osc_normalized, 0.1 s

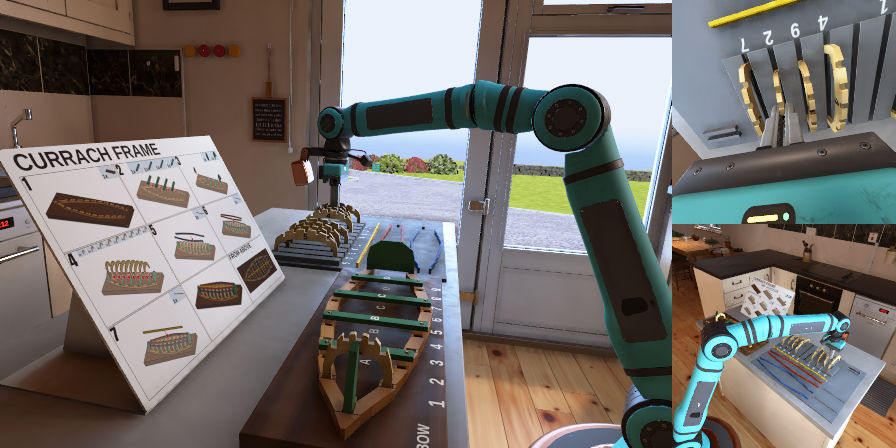R 763 -363 66, 0 1 -100, 5 100 0, 5. Camera 573 828 309, 15 -96 -23, -99 -16 3

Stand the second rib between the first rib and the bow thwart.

[0.001, -0.004, 0.076, 0.000, 0.000, 0.000, 1.00]
